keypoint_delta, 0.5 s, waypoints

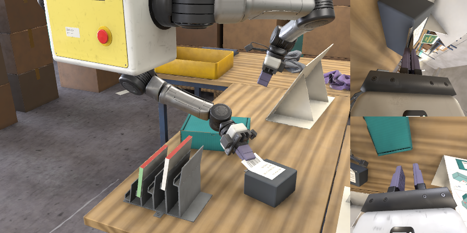R 316 465 1386, -35 94 3, 24 6 97, 22. L 208 602 1051, 43 46 -78, 34 -88 -33, 0. Base. Camera 1535, -1 40 92, 100 3 0

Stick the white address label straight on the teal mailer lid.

R499500500 L503482496502498500498506503
